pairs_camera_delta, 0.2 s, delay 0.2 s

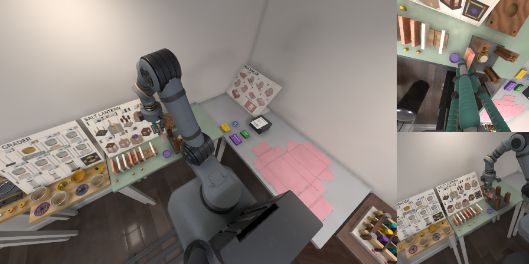R -233 -6 798, -2 59 81, 0 -81 59, 20. Base. Camera 840, 0 -59 -81

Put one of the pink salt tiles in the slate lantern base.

position x=+49 y=-22 z=+8 rotation rx=-0.1 ry=+0.5 rz=-0.3 grip=-8
